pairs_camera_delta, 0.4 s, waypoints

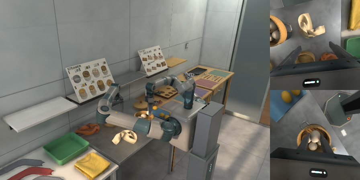R 131 208 1923, -1 91 41, 9 41 -91, 46. L -162 219 1783, -1 92 40, -67 29 -69, 128. Base. Camera 1126, 1 -92 -40

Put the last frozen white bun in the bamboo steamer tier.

R: position x=-1 y=+27 z=+12 grip=-1 | L: position x=+0 y=+0 z=+0 | base forward=+0 left=+0 turn_left=+0.0
